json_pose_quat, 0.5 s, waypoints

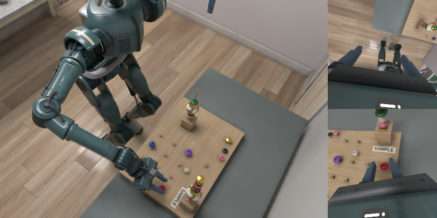R 591 -412 86, 66 25 -71, 34 -94 0, 38. L 391 214 456, 0 0 -100, 0 -100 0, 110. Base. Camera 741 -745 1118, -28 50 -82, 82 57 7
{"right": {"position": [0.591, -0.412, 0.086], "rotation": [0.069, -0.910, -0.161, -0.375], "gripper": 0.038}, "left": {"position": [0.391, 0.214, 0.456], "rotation": [0.000, 1.000, 0.001, 0.000], "gripper": 0.110}, "base": [0.000, 0.000, 0.000]}

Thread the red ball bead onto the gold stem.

{"right": {"position": [0.591, -0.412, 0.058]}}
